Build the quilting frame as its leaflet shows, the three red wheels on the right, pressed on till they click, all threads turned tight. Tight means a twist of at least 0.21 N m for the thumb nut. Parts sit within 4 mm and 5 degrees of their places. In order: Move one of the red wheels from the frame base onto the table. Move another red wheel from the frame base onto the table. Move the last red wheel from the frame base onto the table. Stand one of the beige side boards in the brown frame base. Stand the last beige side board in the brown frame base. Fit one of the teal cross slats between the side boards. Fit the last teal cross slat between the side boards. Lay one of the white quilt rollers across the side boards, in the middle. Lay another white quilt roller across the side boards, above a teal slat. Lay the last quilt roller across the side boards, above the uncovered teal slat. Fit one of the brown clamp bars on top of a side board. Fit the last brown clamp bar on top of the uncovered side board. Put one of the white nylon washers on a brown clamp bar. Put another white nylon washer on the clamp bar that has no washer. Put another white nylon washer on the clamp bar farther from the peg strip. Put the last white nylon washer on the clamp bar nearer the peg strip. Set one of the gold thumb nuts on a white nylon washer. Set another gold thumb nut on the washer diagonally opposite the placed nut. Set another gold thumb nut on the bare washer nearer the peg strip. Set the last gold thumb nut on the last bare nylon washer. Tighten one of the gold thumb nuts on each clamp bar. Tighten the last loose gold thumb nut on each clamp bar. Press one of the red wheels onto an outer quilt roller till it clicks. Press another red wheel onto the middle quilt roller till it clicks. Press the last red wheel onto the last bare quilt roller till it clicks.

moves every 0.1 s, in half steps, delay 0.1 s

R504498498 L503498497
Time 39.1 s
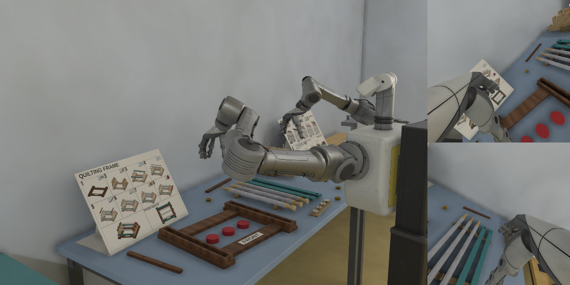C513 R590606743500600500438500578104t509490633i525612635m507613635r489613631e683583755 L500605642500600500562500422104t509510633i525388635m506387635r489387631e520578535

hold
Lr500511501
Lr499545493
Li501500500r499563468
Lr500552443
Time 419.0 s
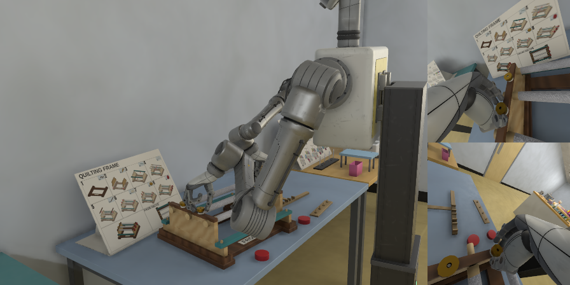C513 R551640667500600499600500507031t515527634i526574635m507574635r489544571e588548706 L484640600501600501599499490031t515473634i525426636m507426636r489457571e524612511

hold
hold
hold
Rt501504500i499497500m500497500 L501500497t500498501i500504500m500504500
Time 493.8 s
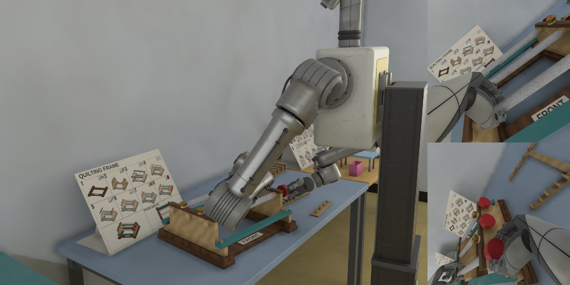C513 R570651668429500429442557558041t514522634i526579635m507578635r489546560e685583665 L509649607500600500570500429018t516466633i526433635m505433635r489453560e507601502

R496498491t502540486 Lt495463483i496521492
Rt502540486 Lt495463483
Rt502540486 Lt495463483
R501498497t502540486 Lt495463483
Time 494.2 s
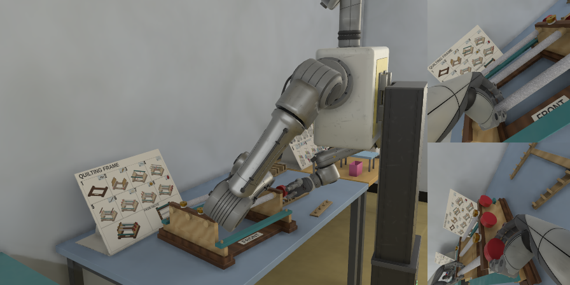C513 R569651667429500429442557558041t514522634i526579635m507578635r489546560e685583665 L509649607500600500570500429018t516466633i525433635m504433635r489453560e507601502

Rt502540486 Lt495463483
Rt502540486 Lt494463483
R498498496t502540486 Lt494463483
Rt502540486 Lt494463483
Rt502540486 Lt494463483
Rt502540486 Lt494463483
Rt502540486 Lt494463483
R500498496t502540486 Lt493463483
R497498493t502540486 Lt493463483
R494498490t502540486 L504498498t493463483
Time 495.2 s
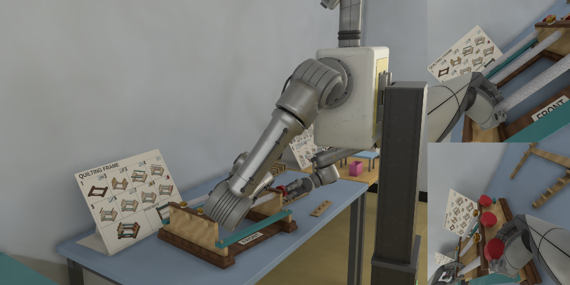C513 R568651666429500429442557558041t514522634i526579635m507578635r489546560e685583665 L509649607500600500570500429018t516466633i525433635m504433635r489453560e507601502

R491498489t502540485 L504498500t493463483
R491496489t502540485 L507498501t493463483
R489496485500500500500t502540485 L510498504t493463483
R489496483t502540486 L512498508t493463482
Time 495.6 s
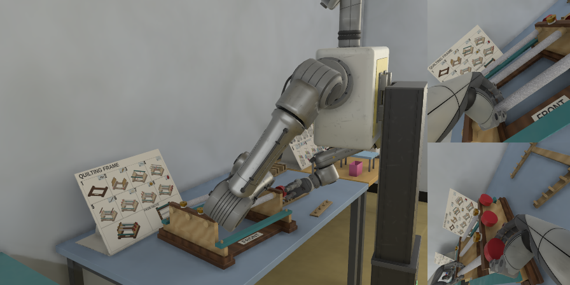C513 R567651665429500429442557558040t514522633i526579635m507578635r489546560e684583666 L509649607500600500571500429018t516466633i525433635m504433635r489453560e507601503

R485496480t502540486 L515496509t493463482
R484496478t504540486i497478494m499481493 L516496508t505461482i498519492
Rt504540486 L516496508t505461482
R488496481t504540486 Lt505461482m502519491
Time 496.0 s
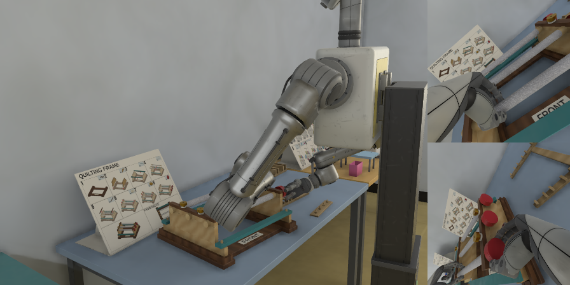C513 R567651665429500430443557559040t514522633i526579635m507578634r489546560e684583666 L509649608499600499571500430018t516467633i525433635m504433635r489453560e507601503

R491496484t504540486 L513496505t505461482
R495496489t504540486 L510496502t505461482
R499496492t504540486 L506496500t505461482
R501496497500500500500t504540486 L503496497t505461482
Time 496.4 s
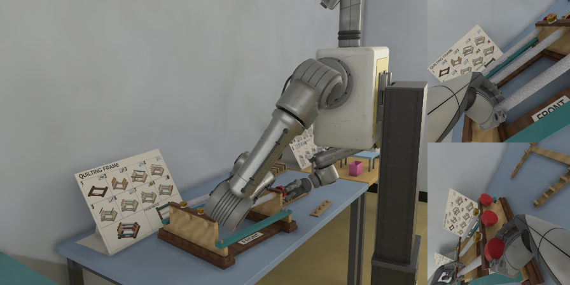C513 R567651665429500430442557558040t514522633i526579635m506577634r489546560e684583666 L509649608499600499571500430018t516467633i526433635m508433635r489453560e507601503

R504498500t504540486 L500498494t505461482
R505498502t504540486 L497498493t505462482
Rt504540486 Lt505462482i496520492
Rt504540486 Lt505462482
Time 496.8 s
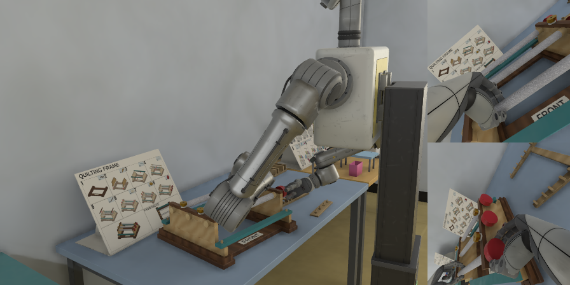C513 R567651665429500430442557558040t514522633i526579635m506578635r489546560e685583665 L509649607500600500571500429017t516466633i527433635m508433635r489453560e507601502

R505498502t504540486 Lt505462482
Rt504540486 Lt505462482
Rt503531491i498483496m500485495 Lt503470488i497515494m498515493
R503498501t501511498i499494499m500495499 L500498494t501490497i499505498m499505498
R501498497t500499500i500501500m499500500 L500498496t500501500i500499500m501500500
Rm500501500 Lm501500500
Ri500501500 Lt500501500m500500499
Rt500500499m500501500 Li500499500m499500500
Rt500498500i500502500m500502500 Lt500502500i500498500m500498500
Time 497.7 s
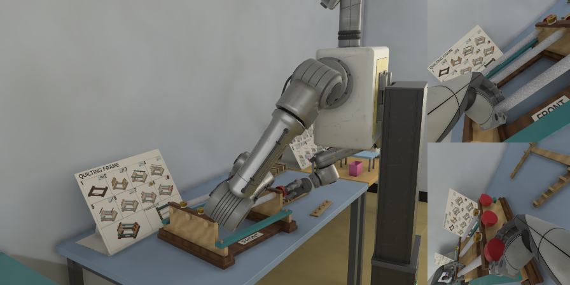C513 R567651665429500430442557558045t514519634i526582635m506580635r489546560e685583666 L509649607500600500571500429022t515469634i527431635m509431635r489453560e507601502

Rt499493500i500507500m500507500r500499503 Lt499506500i499493500m500493500r500502503
Rt498491501i499511500m501511500r500499506 Lt499507500i499493500m499491499r500503507
Rt499494500i499507500m501508500r500499506 Li499496500m499495500r500503507
R507498506t500498500i500502500m500503500r500499506 L501488497t500502500m499499500r500501506
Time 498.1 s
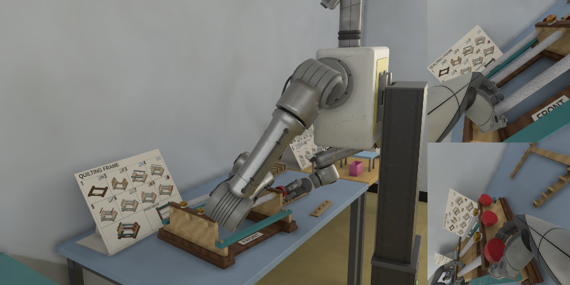C513 R568651665429500430442557558062t512512634i526591635m507589635r489545565e685583665 L509649607500600500571500429035t514475634i526424635m508423635r489456565e507601502

R520498518i500498500r500499505 L501472497r500500504
R535490531t500501500m500499500 L500450496t500500501r500500503e481486506
R548480543 L500428494e473480509
R546454544 L495412487e470474506
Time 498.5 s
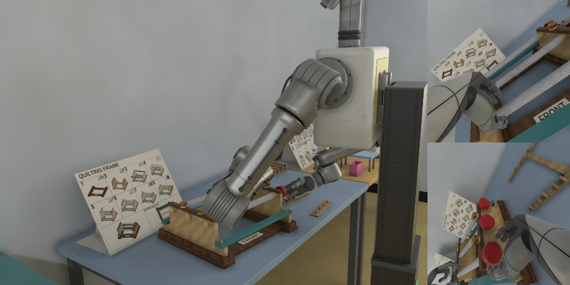C513 R571650669429500430442557558062t512511634i526590635m506590635r489544570e686582665 L509643607500600500571500429037t514476634i526424635m507423635r489456570e505600503

R535422533 L486402478r500500501e465468499
R521400519e539432516 L476402469e461462490
R515394511e538430512 L468406464e459458485
R511404506 L466422466e463460485
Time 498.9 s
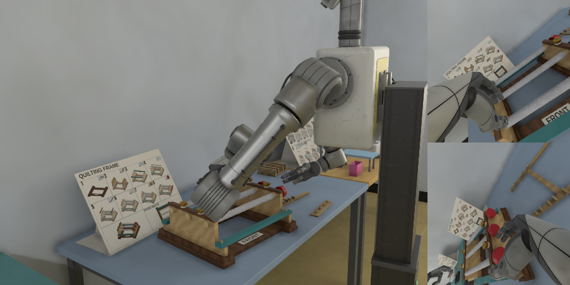C513 R579634677429501430443557558062t512512634i526590635m507590635r489544571e694570668 L505622603500600501571501429036t514476634i526424635m507423635r489456571e499594502

R509428505 L473444477
R506456504e513482495 L483466485
R504480500 L493484494
hold
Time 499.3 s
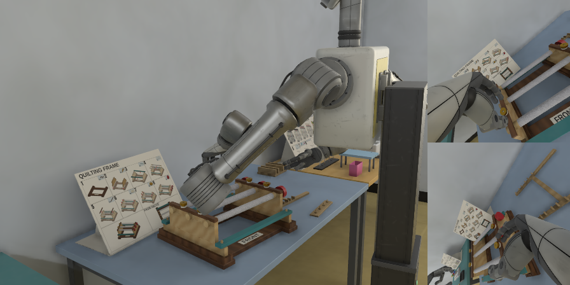C513 R581621679429501430443557559062t512512634i526590635m507590635r489544571e699559669 L500612598500600500571500429036t514476634i526424635m507423635r489456571e493587499

L501498497
hold
hold
hold
L500500496
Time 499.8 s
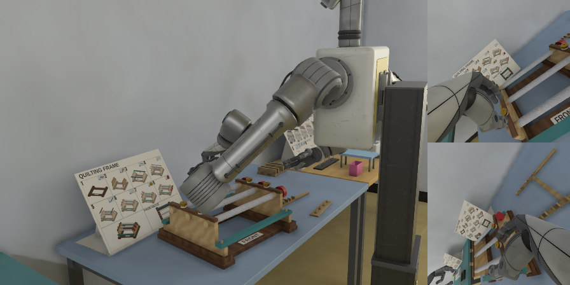C513 R581621679429500430442557558062t512512634i526590635m507590635r489544571e699560668 L500611598500600500571500429036t514476634i526424635m507423635r489456571e493587499

hold
hold
hold
hold
hold
